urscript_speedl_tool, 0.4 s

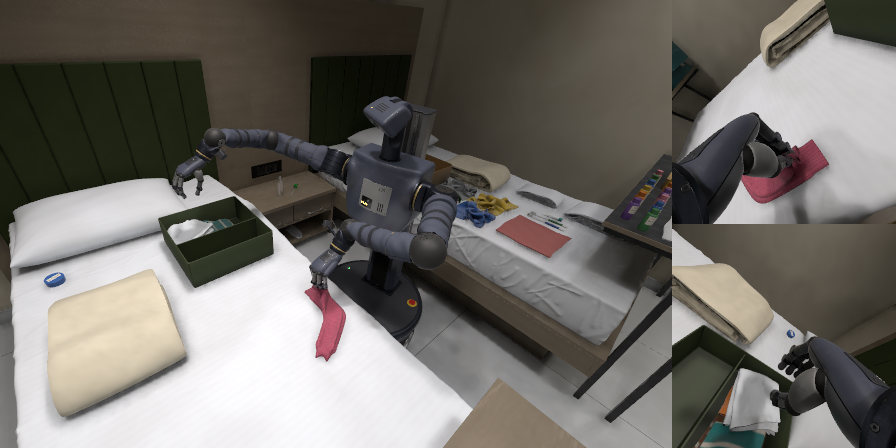R -494 595 1023, -8 99 -7, -76 -11 -64, 32, tips 15 23 124, 21 70 126, 4 70 125, -12 71 122, -27 73 109. L -5 792 799, -3 100 -2, 76 4 65, 0, tips 13 -41 124, 22 -49 125, 4 -50 126, -13 -47 122, -28 -49 109. Base. Camera 1437, 4 56 83, 100 -7 0

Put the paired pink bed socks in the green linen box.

speedl(in_tool([0.000, 0.000, 0.000, 0.00, 0.00, 0.00]), a=5) # right
rq_move(169) # right
set_thumb([0.000, 0.000, 0.000]) # right
set_index([0.000, 0.000, 0.000]) # right
set_middle([0.000, 0.000, 0.000]) # right
set_ring([0.000, 0.000, 0.000]) # right
set_little([0.000, 0.000, 0.000]) # right
speedl(in_tool([0.025, 0.005, 0.052, 0.00, 0.00, 0.00]), a=5) # left
rq_move(254) # left
set_thumb([0.000, 0.000, 0.000]) # left
set_index([0.000, 0.000, 0.000]) # left
set_middle([0.000, 0.000, 0.000]) # left
set_ring([0.000, 0.000, 0.000]) # left
set_little([0.000, 0.000, 0.000]) # left
set_base([0.000, 0.000, 0.000])
